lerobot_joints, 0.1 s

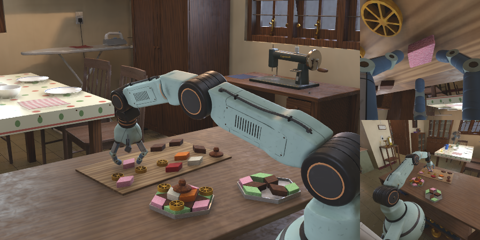R joints 100 70 38 -4 55 -19, -233 -763 39, -30 -28 -91, 24 -95 21, 59, tips 0 -38 147, 32 19 147, -33 19 147. Torso joints 154. Base. Camera 846 243 551, -78 -57 -25, -59 81 -1
{"j1.pos": 100.5, "j2.pos": 69.8, "j3.pos": 38.0, "j4.pos": -4.1, "j5.pos": 55.2, "j6.pos": -19.0, "grip.pos": 42, "thumb_x.pos": 0.0, "thumb_y.pos": -37.5, "thumb_z.pos": 146.7, "index_x.pos": 32.3, "index_y.pos": 18.5, "index_z.pos": 146.6, "middle_x.pos": -32.9, "middle_y.pos": 18.8, "middle_z.pos": 147.0, "t1.pos": 154.3, "forward.pos": 0.0, "left.pos": 0.0, "turn_left.pos": 0.0}

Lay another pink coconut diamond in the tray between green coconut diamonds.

{"j1.pos": 100.4, "j2.pos": 70.1, "j3.pos": 38.0, "j4.pos": -4.1, "j5.pos": 55.0, "j6.pos": -18.9, "grip.pos": 42, "thumb_x.pos": 0.0, "thumb_y.pos": -37.8, "thumb_z.pos": 146.0, "index_x.pos": 32.5, "index_y.pos": 18.7, "index_z.pos": 146.6, "middle_x.pos": -32.9, "middle_y.pos": 18.7, "middle_z.pos": 147.0, "t1.pos": 154.3, "forward.pos": 0.0, "left.pos": 0.0, "turn_left.pos": 0.0}
